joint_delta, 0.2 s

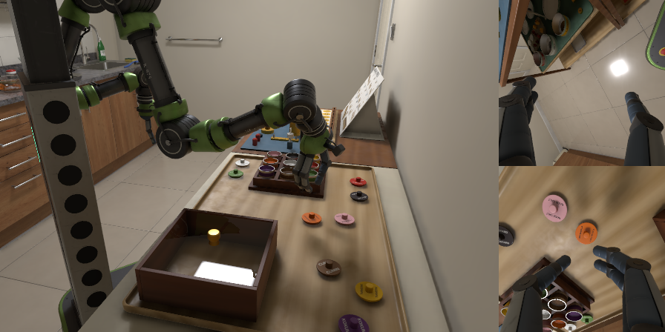R joints 58 12 105 36 -96 127, 384 -583 109, 1 1 -100, -99 -11 -1, 33, tips 0 -25 145, 12 25 147, -12 25 147. L joints -1 -35 139 0 -109 1, 308 218 56, 57 0 -82, -82 0 -57, 126, tips 0 75 145, 12 -74 147, -12 -74 147. Torso joints 642. Base. Camera -215 -1165 510, 52 75 -40, 82 -57 1

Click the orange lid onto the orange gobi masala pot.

R516507462501513464492t500508498i500494499m500494499 B500500500
